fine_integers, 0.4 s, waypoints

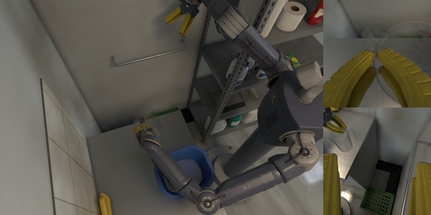R 602 -409 448, 61 54 -58, 59 -80 -13, 107. L 758 36 122, 32 -65 -69, -89 -46 2, 2. Camera 629 563 1297, 1 -50 -87, -100 -5 1
60207,-40943,44812,-23867,-7027,-11558,10745,75815,3602,12170,21876,-13179,9150,172

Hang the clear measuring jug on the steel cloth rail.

61382,-42178,45916,-25504,-3283,-10644,4481,75710,3592,12518,21866,-13165,9177,4000
